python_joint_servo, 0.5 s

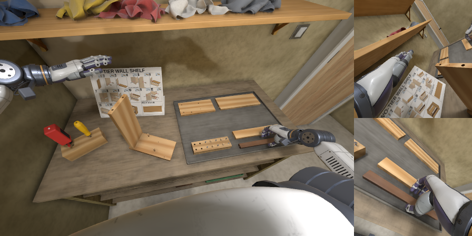R joints -48 49 38 102 69 -44 -15, 327 -575 47, 0 0 -100, 100 -7 0, 40, tips 15 19 125, 21 74 126, 4 74 126, -12 75 122, -27 77 109. L joints 61 55 -49 92 121 -51 -48, 604 184 351, 23 -50 -84, -34 76 -55, 29, tips 56 -104 74, 27 -144 97, 4 -153 102, -18 -145 97, -39 -122 87. Torso joints 800. Base. Head -14 52. Camera 122 -18 665, 60 -15 -79, -24 -97 0
right.servo_j([-0.834, 0.852, 0.671, 1.783, 1.205, -0.768, -0.257])
right.gripper.move(0.040)
right.move_thumb(0.015, 0.019, 0.125)
right.move_index(0.021, 0.074, 0.126)
right.move_middle(0.004, 0.074, 0.126)
right.move_ring(-0.012, 0.075, 0.122)
right.move_little(-0.027, 0.077, 0.109)
left.servo_j([1.070, 0.965, -0.862, 1.599, 2.109, -0.897, -0.846])
left.gripper.move(0.029)
left.move_thumb(0.056, -0.104, 0.074)
left.move_index(0.027, -0.144, 0.097)
left.move_middle(0.004, -0.153, 0.102)
left.move_ring(-0.018, -0.145, 0.097)
left.move_little(-0.039, -0.122, 0.087)
torso.move(0.800)
base.move(0.000, 0.000, 0.000)
head.move(-0.243, 0.908)

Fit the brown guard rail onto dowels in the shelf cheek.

right.servo_j([-0.785, 0.845, 0.592, 1.727, 1.204, -0.723, -0.286])
right.move_index(0.021, 0.075, 0.126)
left.move_index(0.027, -0.143, 0.097)
left.move_ring(-0.017, -0.144, 0.098)
left.move_little(-0.040, -0.124, 0.084)
head.move(-0.241, 0.908)
